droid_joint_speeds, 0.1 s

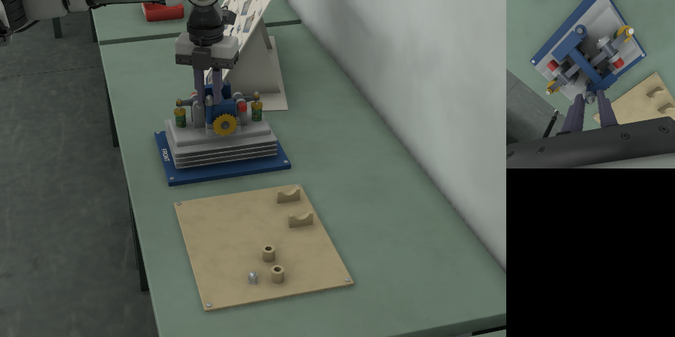R joints -64 96 86 99 84 92 103, 744 130 1006, 0 0 -100, 67 -75 1, 21. Torso joints 690. Base. Camera 82 -1001 1695, 47 69 -55, 83 -56 -1

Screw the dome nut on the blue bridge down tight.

[-0.01, 0.09, 0.08, 0.02, -0.07, -0.09, -2.18, 0.81, 0.000, 0.000, 0.000, 0.00]
